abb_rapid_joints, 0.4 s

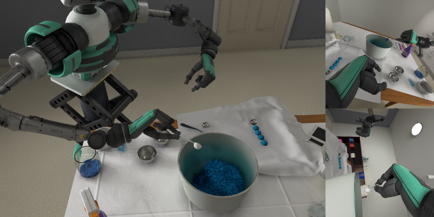R joints 135 86 -140 110 41 26 -5, 585 -277 228, 90 21 -38, 4 83 56, 0, tips 17 37 125, 20 47 124, 6 45 62, -10 43 56, -22 42 51. L joints 80 48 -71 97 119 -48 14, 510 12 185, -46 -64 -61, -82 58 2, 22, tips 15 -21 124, 15 -73 126, 7 -43 74, -10 -40 66, -22 -39 60. Torso joints 186. Camera 805 -731 763, -38 65 -66, 89 46 -5
T_ROB_R: MoveAbsJ [134.8,85.8,-140.4,110.0,41.5,26.0,-5.0], vmax, fine, tool0;
T_ROB_R: g_MoveTo 0.0;
T_ROB_R: Set_thumb [16.6,37.0,124.5];
T_ROB_R: Set_index [19.5,47.3,124.4];
T_ROB_R: Set_middle [6.3,45.3,62.5];
T_ROB_R: Set_ring [-10.2,43.0,56.1];
T_ROB_R: Set_little [-21.9,41.5,50.9];
T_ROB_L: MoveAbsJ [79.9,48.1,-71.1,96.9,119.3,-48.4,14.1], vmax, fine, tool0;
T_ROB_L: g_MoveTo 21.9;
T_ROB_L: Set_thumb [15.3,-21.2,124.4];
T_ROB_L: Set_index [15.1,-72.8,125.6];
T_ROB_L: Set_middle [6.6,-43.5,74.0];
T_ROB_L: Set_ring [-10.0,-39.9,66.1];
T_ROB_L: Set_little [-21.7,-38.7,59.9];
Set_torso [185.6];

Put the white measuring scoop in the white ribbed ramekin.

T_ROB_R: MoveAbsJ [142.8,78.0,-143.5,107.8,-18.2,22.6,24.6], vmax, fine, tool0;
T_ROB_R: Set_thumb [20.0,55.4,117.7];
T_ROB_R: Set_index [19.6,34.8,118.2];
T_ROB_R: Set_middle [6.3,45.3,62.4];
T_ROB_R: Set_ring [-10.6,42.4,55.8];
T_ROB_R: Set_little [-21.5,41.5,50.8];
T_ROB_L: MoveAbsJ [79.5,47.9,-71.2,96.4,119.4,-48.3,13.6], vmax, fine, tool0;
T_ROB_L: g_MoveTo 22.1;
T_ROB_L: Set_thumb [15.4,-20.7,124.3];
T_ROB_L: Set_index [15.0,-72.5,125.6];
T_ROB_L: Set_middle [6.5,-43.4,73.4];
T_ROB_L: Set_ring [-10.1,-39.9,66.2];
T_ROB_L: Set_little [-21.4,-38.8,60.0];
Set_torso [188.3];
